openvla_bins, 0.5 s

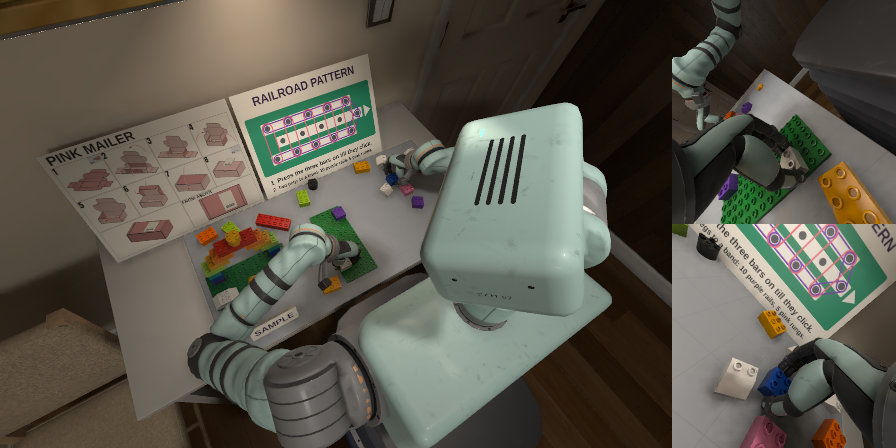R 178 -146 989, -3 51 86, -49 -75 43, 40, tips 13 13 104, 17 66 105, 3 65 106. L 27 103 825, -2 50 86, -87 41 -26, 26, tips 13 -17 105, 18 -55 106, 3 -56 105. Base. Camera 798, 4 -51 -86

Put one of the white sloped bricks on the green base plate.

128 128 128 128 128 128 127 128 128 128 128 128 128 128 128 128 127 133 138 128 128 128 37 128 128 128 128 128 128 128 128 128 128 128 128
